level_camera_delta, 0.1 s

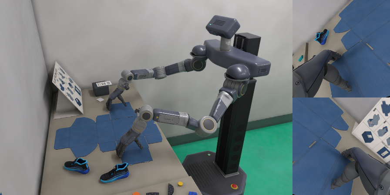R -218 814 1446, 12 99 3, -96 13 -24, 96, tips 15 -12 123, 21 106 124, 4 108 125, -13 107 122, -28 104 102. L -100 815 984, 12 99 3, 96 -12 24, 96, tips 15 12 123, 21 -106 124, 4 -108 125, -13 -107 122, -28 -104 102. Base. Camera 816, -1 46 89, 100 2 0

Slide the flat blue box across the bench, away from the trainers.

R524502508501498499500t500500500i500499500m500497501 L530502508500498498500i500501500m500503501 B500500500
